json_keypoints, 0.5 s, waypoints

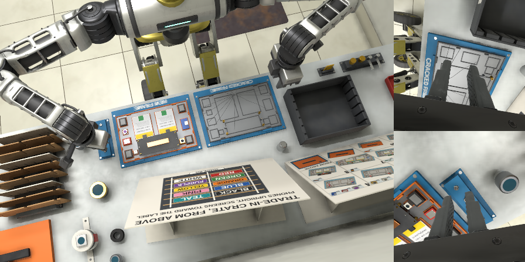R 360 -317 60, 0 0 -100, -42 -91 0, 18. L 310 255 111, 0 0 -100, 100 -1 0, 25. Base. Camera 668 -67 989, -29 5 -96, 25 97 -2
{"right": {"points": [360.6, -317.0, 179.8, 368.1, -299.9, 59.8, 352.2, -334.6, 59.9]}, "left": {"points": [310.6, 255.1, 231.1, 332.6, 255.1, 111.0, 287.7, 255.4, 111.2]}, "base": [0.0, 0.0, 0.000]}

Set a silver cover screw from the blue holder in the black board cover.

{"right": {"points": [363.7, -312.3, 156.7, 363.6, -293.7, 36.6, 363.1, -331.9, 36.8]}, "left": {"points": [310.6, 254.8, 231.0, 332.6, 255.1, 110.9, 287.7, 255.4, 111.1]}, "base": [-0.1, 0.0, 0.000]}
